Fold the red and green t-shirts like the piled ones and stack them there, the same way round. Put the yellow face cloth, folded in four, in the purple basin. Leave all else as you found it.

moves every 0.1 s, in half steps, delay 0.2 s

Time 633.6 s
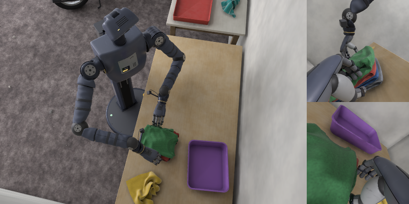C563 R493882346510599496593490464048t515516624i521578625m504578626r487579621l472581609e389823374 L497881405486585449522553582024t515473624i521433626m504434625r487433622l473431609e540859522

R490482469 L518482532508500498500
R489478468500502500500 L520478528511500497500
R489474468500504500500 L523474525511500497500
R489472468500504500500 L524472523514500496500
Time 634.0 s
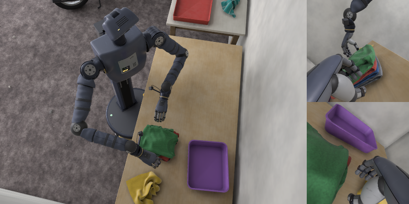C563 R492878340510599496593490464048t515516624i521578625m504578626r487579621l472581609e389821373 L500878412487588454523548585024t515473624i521433626m504434625r487433622l473431609e545854527

R490468469500506500500 L526470520515500497500e544462493
R490462469500506500500 L528466516516500496500
R489460471500508500500 L530464513516500496500
R490462473500508500500 L527464509516500496500
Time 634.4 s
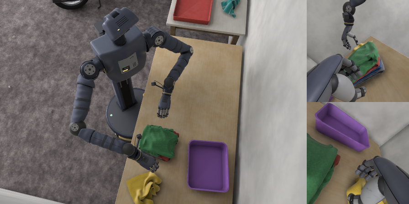C563 R489872333510599496591489461048t515516624i521578625m504578626r487579621l472581609e388818372 L506872417489592463524539589024t515473624i521433626m504434625r487433622l473431609e553847527

R493464477500506500500 L523468504516500496500
R494472483500506500500 L518474501514500496500
R495480488 L513482498508502498500
R499488495500502500500 L507490500
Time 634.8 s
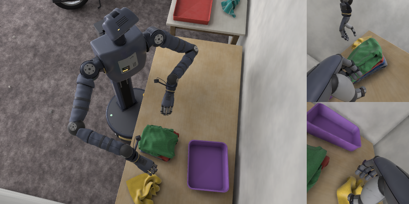C563 R487864328510599496589489456048t515516624i521578625m504578626r487579621l472581609e388814371 L511865419492596473525528593024t515473624i521433626m504434625r487433622l473431609e561840523

hold
hold
hold
R490504497t500506500i500496500m500495500r500496500l500497500
R482508492i500495500m500494500r500495500l500496500e488492500
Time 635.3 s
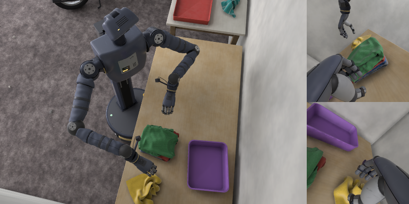C563 R487861326510599495588489455048t515516624i521578625m504578626r487579621l472581609e387813371 L513863419493597476526525593024t515473624i521433626m504434625r487433622l473431609e563838521

R471512483502498501500t500506500r500495500
R460514477t500504500i500495500m500496500r500495500l500496500
R453522473501498503500i500498500m500498500l500495500
R452526472501496503500t501511498i500494499m500496499
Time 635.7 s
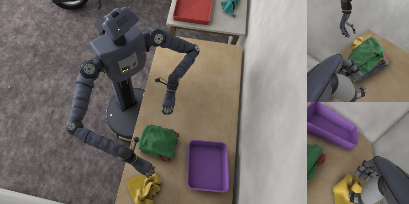C563 R483863325509599496589490455037t515521624i521574625m504573626r487574622l472578609e385812371 L513863419493597476526525593024t515473624i521433626m504434625r487433622l473431609e563838521

R450528471t500502500i500499500m500499500
R452532472501498503500t500498500
R454536475501496503500m500501500
R457536475501496503500
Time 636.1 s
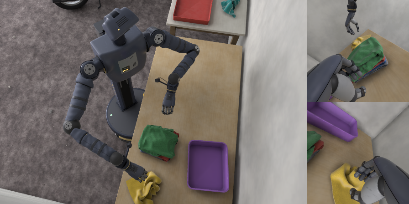C563 R473868319508600497590491457026t515529624i521569625m504569625r487571621l472573609e381813373 L513863419493597476526525593024t515473624i521433626m504434625r487433622l473431609e563838521

R459540476501498503500
R462544478501498503500
R466544482501496503500
R472538484
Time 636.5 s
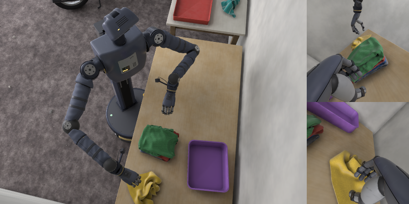C563 R463876313506600497591494459032t515523624i521570625m504570625r487571621l472573609e379816374 L513863419493597476526525593024t515473624i521433626m504434625r487433622l473431609e563838521

R479530488501498503500
R486522492
hold
hold
